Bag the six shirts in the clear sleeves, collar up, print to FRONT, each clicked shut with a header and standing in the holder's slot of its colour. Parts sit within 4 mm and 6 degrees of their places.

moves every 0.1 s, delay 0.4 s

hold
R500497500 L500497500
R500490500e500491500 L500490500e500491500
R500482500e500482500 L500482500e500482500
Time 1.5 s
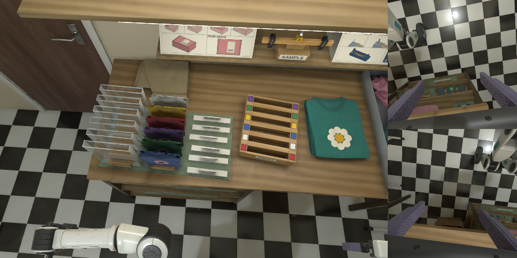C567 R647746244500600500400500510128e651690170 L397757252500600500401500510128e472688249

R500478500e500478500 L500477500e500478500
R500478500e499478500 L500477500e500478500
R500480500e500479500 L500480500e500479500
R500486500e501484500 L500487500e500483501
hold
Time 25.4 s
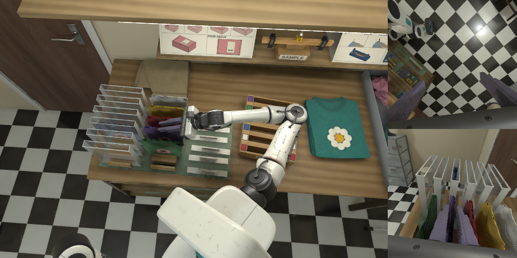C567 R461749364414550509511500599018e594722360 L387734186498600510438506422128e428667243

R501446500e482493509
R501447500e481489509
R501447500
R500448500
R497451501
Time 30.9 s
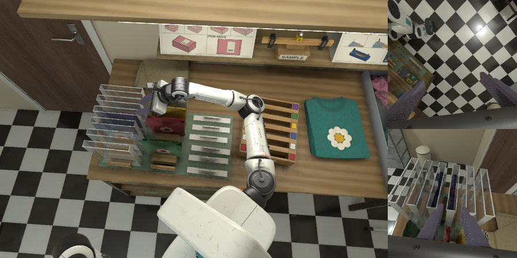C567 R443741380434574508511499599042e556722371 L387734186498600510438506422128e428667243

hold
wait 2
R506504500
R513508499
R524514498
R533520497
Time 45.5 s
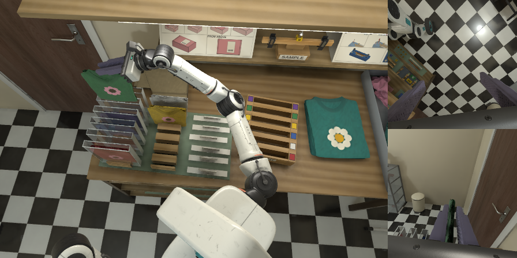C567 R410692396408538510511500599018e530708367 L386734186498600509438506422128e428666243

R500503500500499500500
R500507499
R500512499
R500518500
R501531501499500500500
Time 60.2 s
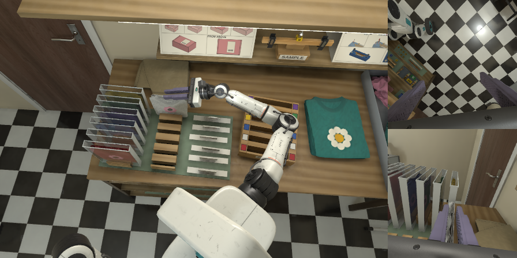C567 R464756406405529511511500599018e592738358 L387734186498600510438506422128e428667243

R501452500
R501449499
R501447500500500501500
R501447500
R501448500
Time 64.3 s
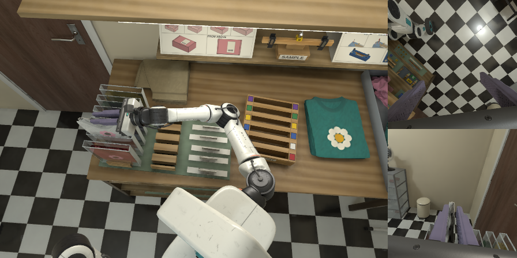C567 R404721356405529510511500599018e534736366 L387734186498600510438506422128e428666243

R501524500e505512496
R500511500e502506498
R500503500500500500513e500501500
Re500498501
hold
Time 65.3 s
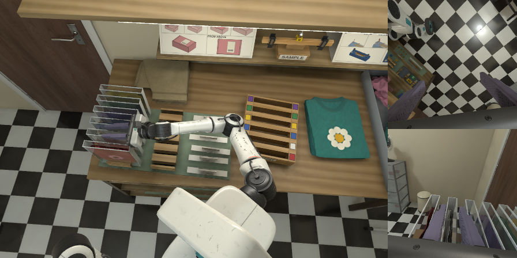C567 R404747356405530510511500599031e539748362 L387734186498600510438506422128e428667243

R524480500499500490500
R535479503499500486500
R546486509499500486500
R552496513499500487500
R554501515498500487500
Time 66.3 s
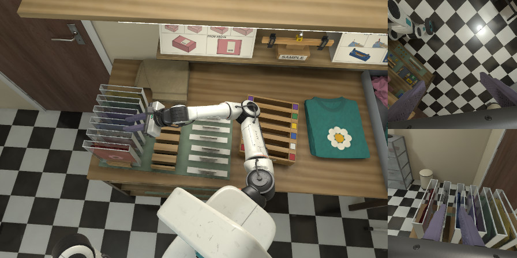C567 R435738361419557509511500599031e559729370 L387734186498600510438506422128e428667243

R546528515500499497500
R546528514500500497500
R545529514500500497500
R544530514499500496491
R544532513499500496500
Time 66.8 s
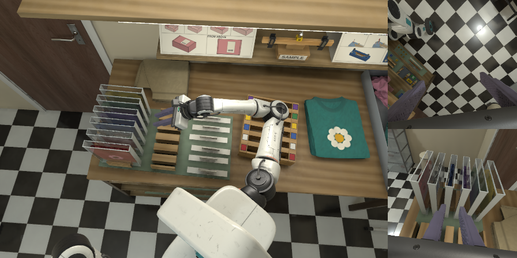C567 R463749370426566508511500599031e588724363 L387734186498600510438506422128e428667243

R543533513500500497500
R542534513500500497500e519481480
R541535513500500497500
R539537513500500497500
R537539512500500497500
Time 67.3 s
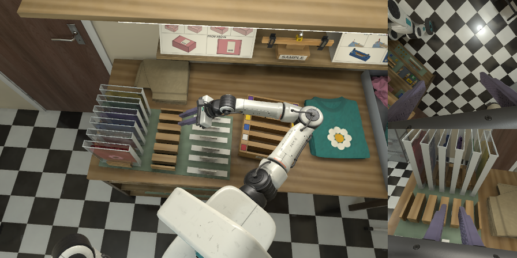C567 R488766377429570508511500599022e608709349 L387734186498600510438506422128e428667243

R534540510
R530538509
R522530507500500499500
R514520504
R507510501
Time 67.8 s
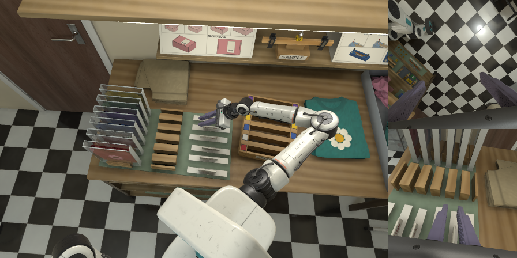C567 R511788384433573508511500599022e613705343 L387734186498600510438506422128e428667243

hold
hold
R500509499500499499500
R500517498
R500520499
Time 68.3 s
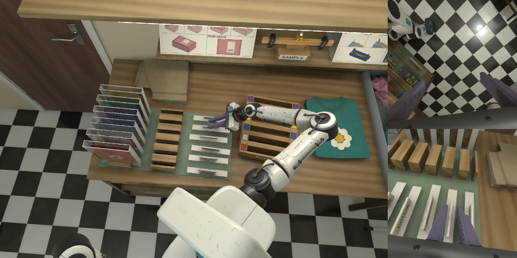C567 R518798386433574508511500599022e614707343 L387734186498600510438506422128e428667243

R500518500
R500511500
hold
hold
R500500500500500500478
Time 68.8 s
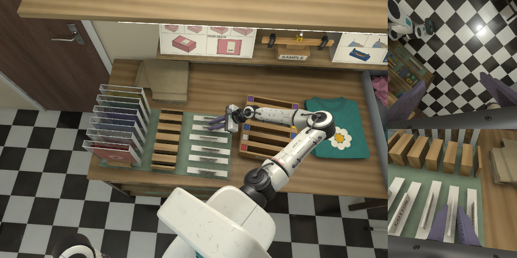C567 R518806386434574507510500599022e611710346 L387734186498600510438506422128e428667243

hold
hold
hold
hold
hold
hold
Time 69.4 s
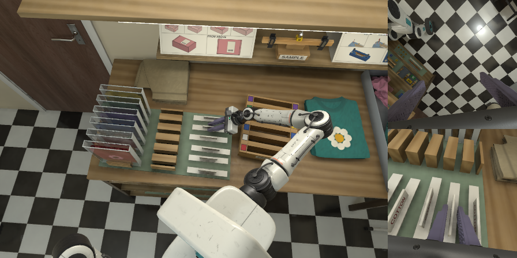C567 R518807386434574507510500599013e611710346 L387734186498600510438506422128e428667243

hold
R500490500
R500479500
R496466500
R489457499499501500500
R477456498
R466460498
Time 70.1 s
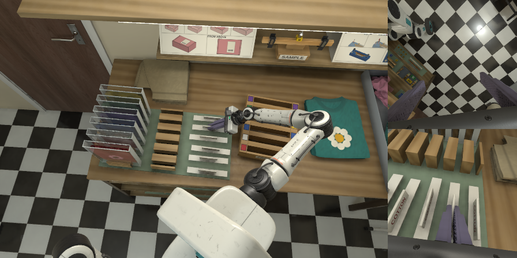C567 R518804386434574507511500599005e612708345 L387734186498600510438506422128e428667243

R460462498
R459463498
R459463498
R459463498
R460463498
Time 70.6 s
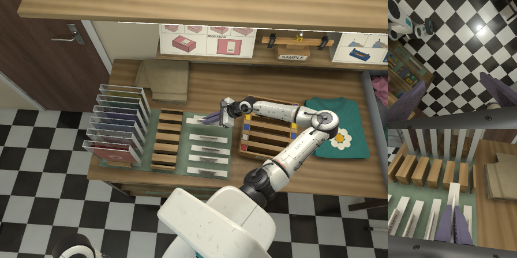C567 R504780385434575507511500599005e611705346 L387734186498600510438506422128e428667243

R460463498e467526525
R459463498e460520525
R458464498e454515524
R457467498e447513522
R455470498
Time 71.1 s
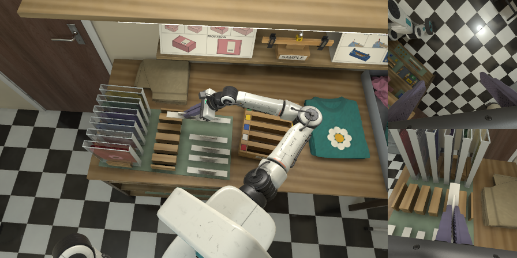C567 R484761384434575507511501599005e598719358 L387734186498600509438506422128e428667243

R451477498
R448485498
R447493499
R446498499
R445502499
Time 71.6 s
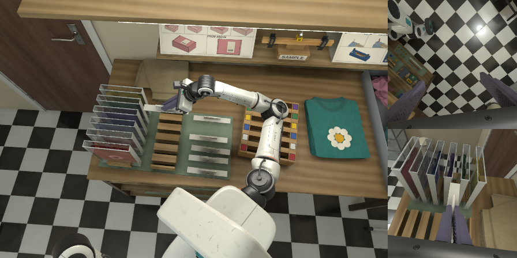C567 R460743383434575507511501599005e568725369 L387734186498600509438506422128e428667243

R445504500
R447504500
R451505500
R463506501
R475506502
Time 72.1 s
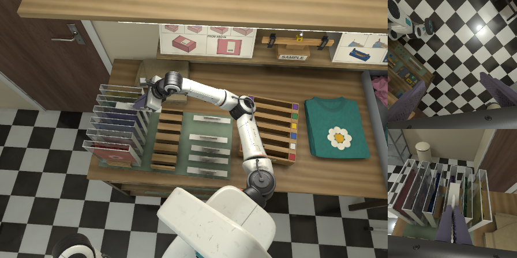C567 R430741383434575506511501599005e538723369 L387734186498600509438506422128e428667243

R488504503
R497502501
hold
hold
hold
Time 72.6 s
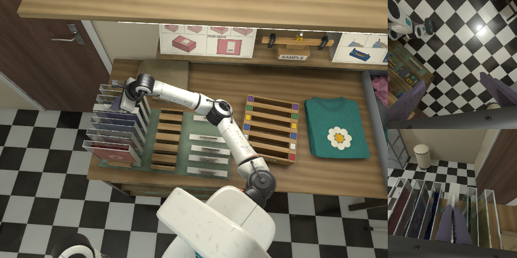C567 R409743383434575507511501599005e522721364 L387734186498600510438506422128e428667243

hold
R499502501
R499505501501500500500
R499507500
R499508500
R499511501
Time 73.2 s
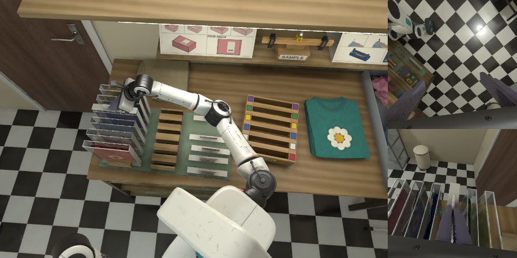C567 R409744383434575507511501599005e522721364 L387734186498600510438506422128e428667243

R499514501
R498518501
R498522501
R498522501
hold
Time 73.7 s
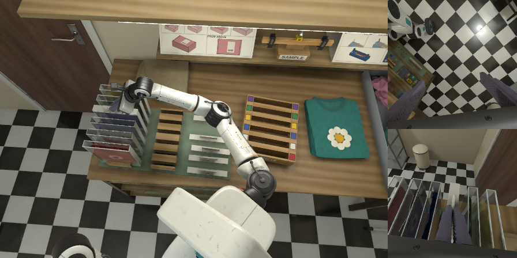C567 R409747383433574508511500599005e522723364 L387734186498600510438506422128e428666243

hold
R498515502
R498505501
R499487501
R500467500500500499500
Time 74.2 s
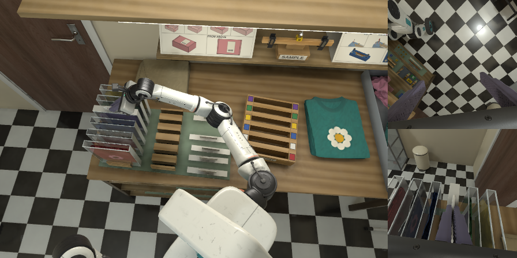C567 R409747383432573508511499599005e523724364 L387734186498599510438506422128e428667243

R503453499500500501500
R509457498500500502500
R523475497
R537491496
R548498496
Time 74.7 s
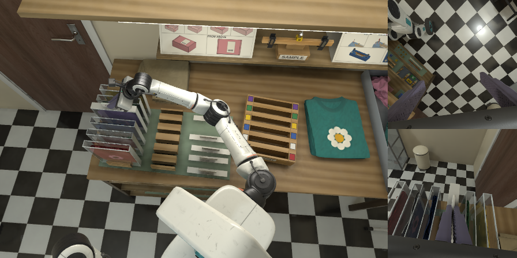C567 R409734383433574508511500599005e520717363 L387734186498600510438506422128e428667243

R553499495
R555500494
R555501494
R555500496
R555499499
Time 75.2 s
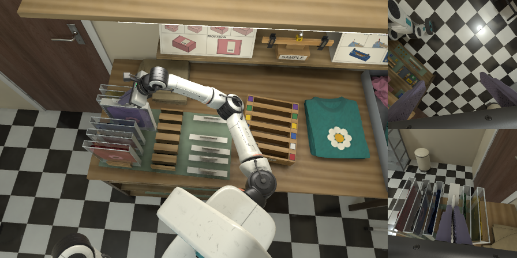C567 R432729381432573508511500599005e539719370 L387734186498600510438506422128e428667243

R554500504
R554500509500501499500
R553500513
R553500515500501500500
R553500516
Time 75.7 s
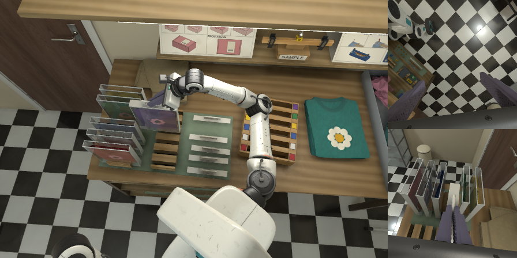C567 R462730381432573508512500599005e568721370 L387734186498600510438506422128e428667243

R553499516500501500500
R552499515
R552499515500501499500
R552499516
R552500516500502499500e529484470
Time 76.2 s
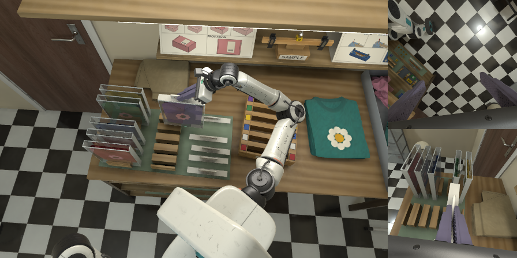C567 R492730389432573509513500599005e596716359 L387734186498600510438506422128e428667243

R551500516
R552499516
R552499516500501499500
R552499516
R551499517500502499500
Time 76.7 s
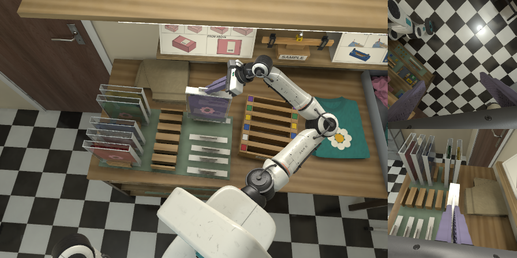C567 R521729398433573510516500599005e615707342 L387734186498600510438506422128e428666243

R551499517
R551499517500501498500
R551499517500501498500
R551499517500502498500e498502504
R551499517e496503506
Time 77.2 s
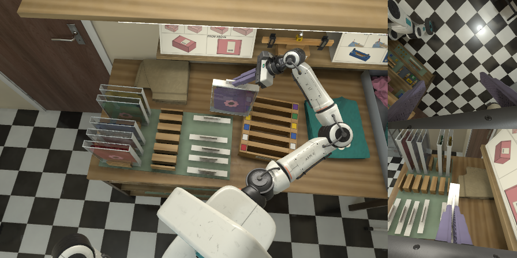C567 R547729406434574512518500598005e620704333 L387734186498600510438506422128e428666243

R551498517500501499500e492502512
R551499517500501498500
R549500513500501497500
R545500508
R533501502500501499500
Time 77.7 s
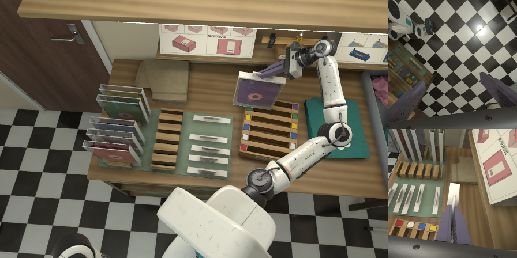C567 R576728415435575513519500598005e619704336 L387734186498600510438506422128e428666243

R519502499e496493503
R509500499
hold
R500499500500500499500
hold
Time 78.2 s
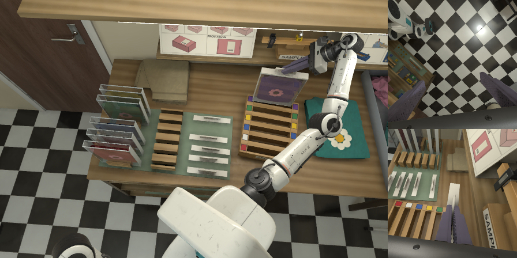C567 R597729418437577513521500598005e613702343 L387734186498600510438506422128e428666243

R500499499
hold
hold
hold
hold
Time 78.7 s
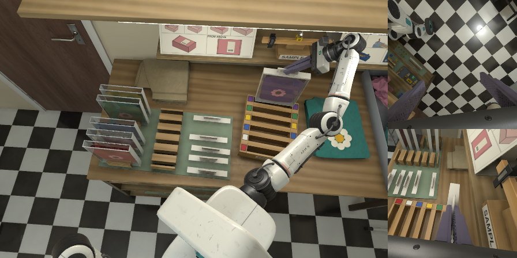C567 R597729418438577513521499598005e613702343 L387734186498600510438506422128e428666243

hold
hold
hold
R499501500499501500500
R499503500
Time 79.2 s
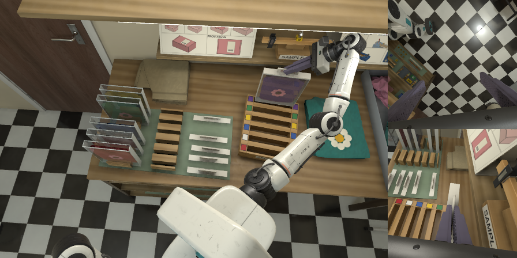C567 R597729418438577513521500598005e613702343 L387734186498600510438506422128e428666243

R499505500e503498495
R498508500e504499495
R498511499e505503495
R499513499500500501500e505505496
R504518498500500503500
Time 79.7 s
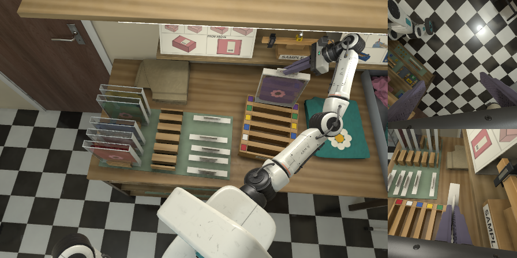C567 R597730418438577513522500598005e613702342 L387734186498600510438506422128e428666243

R508522497501500504500
R507521498501500504500
R505516499500500503500
R502508499
hold
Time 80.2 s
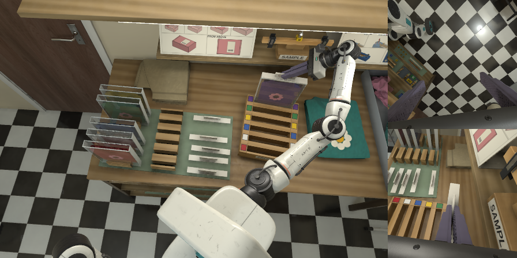C567 R598740418436575514522500598005e616705339 L387734186498600510438506422128e428667243

R499502500
hold
hold
hold
hold
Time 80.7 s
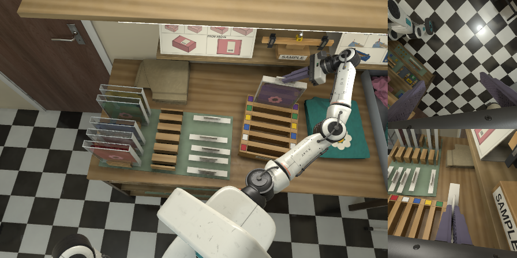C567 R600744417434574515522500598005e617706339 L387734186498600510438506422128e428667243

hold
hold
hold
hold
hold
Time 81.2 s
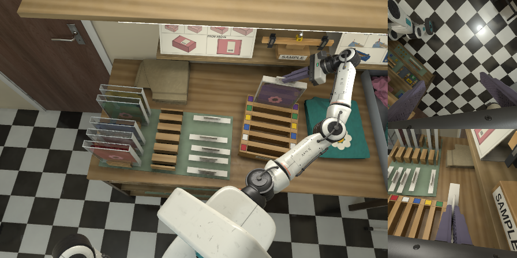C567 R600744417434574515522500598005e617706339 L387734186498600510438506422128e428667243

hold
hold
hold
hold
R500500500500500500500
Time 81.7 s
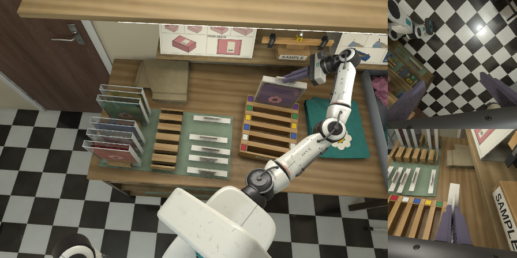C567 R600744417434574515522500598005e617706339 L387734186498600510438506422128e428667243

hold
hold
hold
R500499500
hold
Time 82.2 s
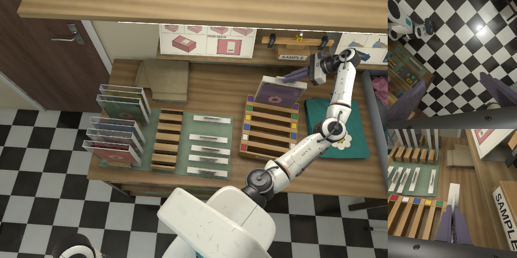C567 R600744417434573515521500598005e617706339 L387734186498600510438506422128e428667243

hold
hold
hold
R500500500500500500517
hold
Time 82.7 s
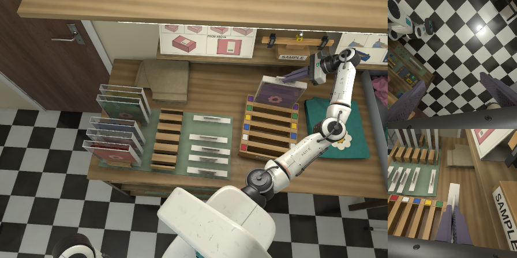C567 R600744417434574514521500598005e617706339 L387734186498600510438506422128e428667243

hold
hold
hold
hold
R498498500
R493495501
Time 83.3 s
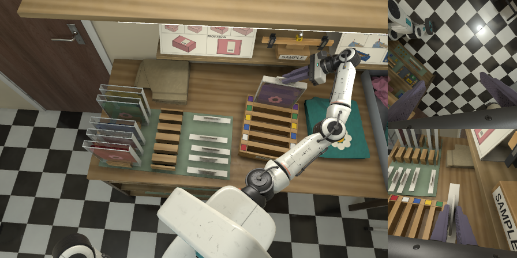C567 R600744417434573514521500598022e617706339 L387734186498600510438506422128e428667243

R484488502
R473480502
R463480499
R455488493500499500500
R451496487
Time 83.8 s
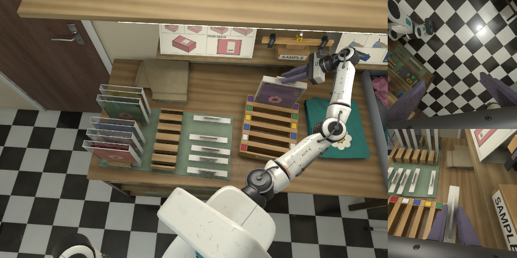C567 R596741418434574514521500598022e617706338 L387734186498600510438506422128e428667243

R450502485500498501500
R451508486500498501500
R454517487500498500500
R458525488499498500500
R462532489500498501500
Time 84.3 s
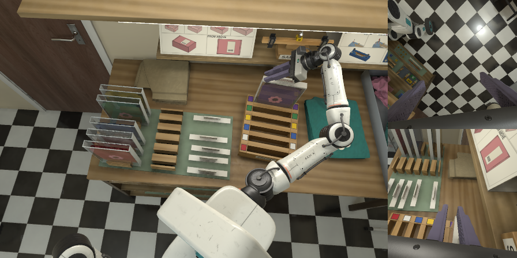C567 R572736414434574513520500598022e621703332 L387734186498600510438506422128e428667243

R464537490500498501500
R467538490
R469539491500498500500
R471538492
R476532494500499500500
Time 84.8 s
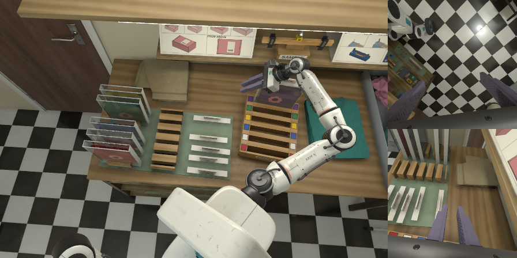C567 R549751407434574511516500599022e622704330 L387734186498600510438506422128e428667243

R484524495500499500500
R488520496
R488520497500499500500
R484527495
R480537494500499499500
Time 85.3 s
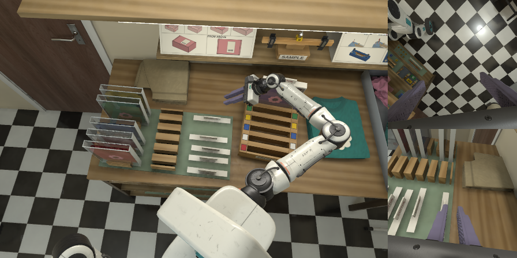C567 R534769403434574509514501599022e619705335 L387734186498600510438506422128e428667243

R479542494
R481541495
R485534496
R490523497
R495512498
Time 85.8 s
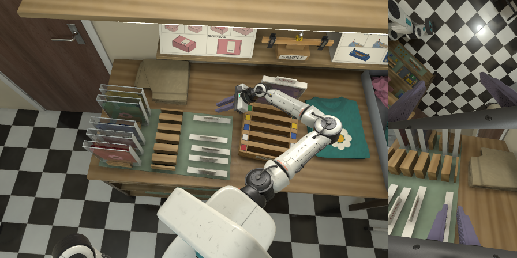C567 R524789400434575507512501599022e615709342 L387734186498600510438506422128e428667243

R499504500
hold
hold
R500500500500499500500
hold
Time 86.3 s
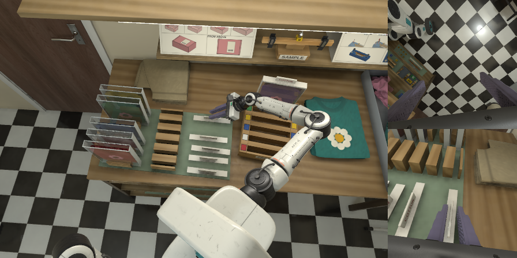C567 R520798399434575508512500599022e611712347 L387734186498600510438506422128e428667243

hold
R500509499
R500517499500500501500
R500520500
R501519500501500500500
R500512500
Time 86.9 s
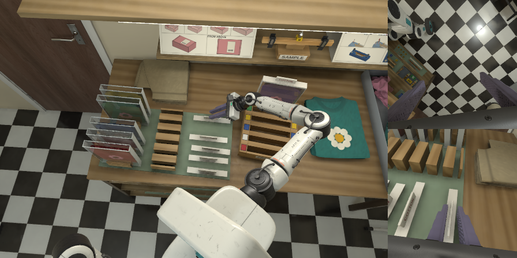C567 R520799399434575507511500599022e610712347 L387734186498600510438506422128e428667243

hold
hold
R500499500500500500478
hold
R500500500
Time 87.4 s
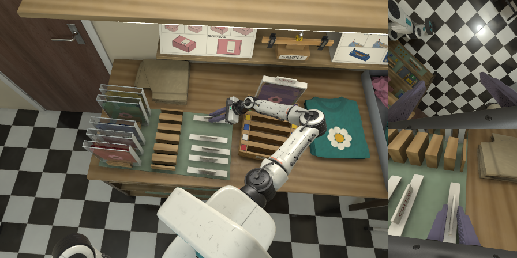C567 R520807399433574508511500599022e608714350 L387734186498600510438506422128e428667243

hold
hold
hold
hold
hold
R500491500
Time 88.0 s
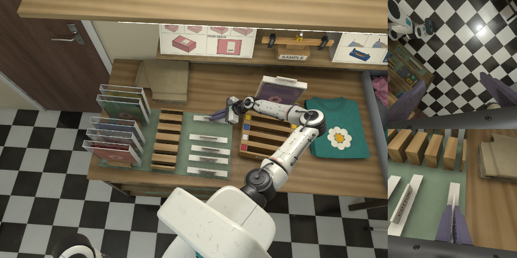C567 R520807399433574508511500599005e608714349 L387734186498600510438506422128e428667243

R499479500
R495465500
R488456499e508496492
R477456499499500500500
R466461498
R460463498
R459463498
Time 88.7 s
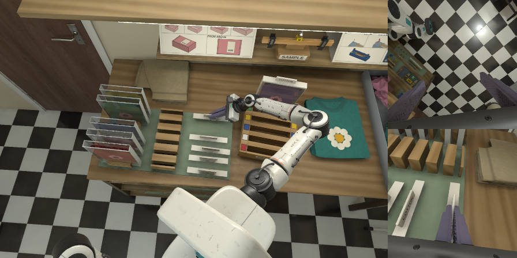C567 R519796399433574508511500599005e611712346 L387734186498600510438506422128e428667243

R459463498
R459463497
R460463498
R460463498
R459463498e465503521
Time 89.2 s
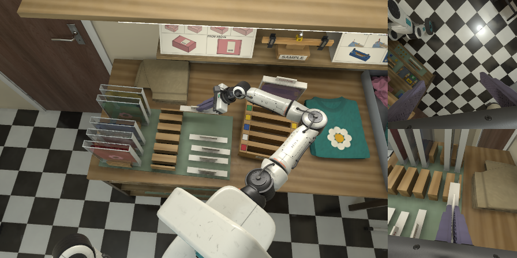C567 R497772398434574507511500599005e605715353 L387734186498600510438506422128e428667243

R459464498e461499520
R457467498
R455471498
R451477499
R448484499
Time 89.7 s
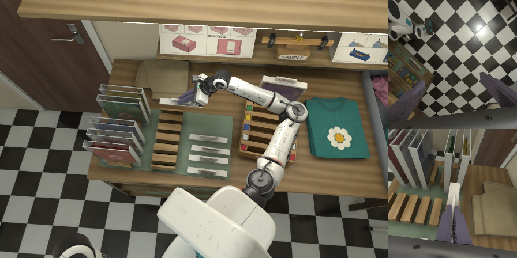C567 R476753397434574507511501599005e586718364 L387734186498600509438506422128e428667243

R447493499
R446498500
R446502500
R446504500
R447504500
